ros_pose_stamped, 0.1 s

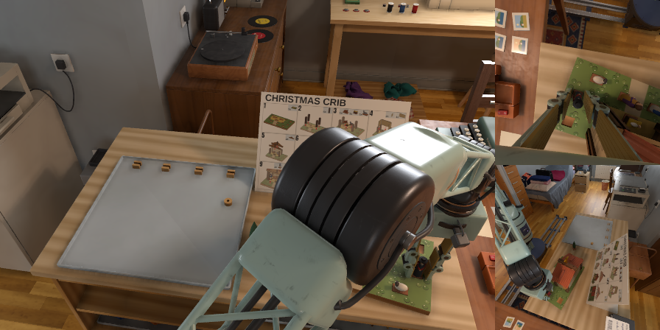R 796 -592 44, -1 1 -100, -2 100 1, 34. Base. Camera 185 -286 888, 73 13 -67, 16 -99 -2
pose: {position: {x: 0.7962, y: -0.5917, z: 0.0441}, orientation: {x: 0.012, y: -1.000, z: -0.006, w: 0.004}}
gripper: {position: 0.0337}
base: {forward: 0.0000, left: 0.0000, turn_left: 0.000}

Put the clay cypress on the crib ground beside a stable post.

pose: {position: {x: 0.7962, y: -0.5915, z: 0.0450}, orientation: {x: 0.012, y: -1.000, z: -0.006, w: 0.004}}
base: {forward: 0.0000, left: -0.0001, turn_left: 0.000}
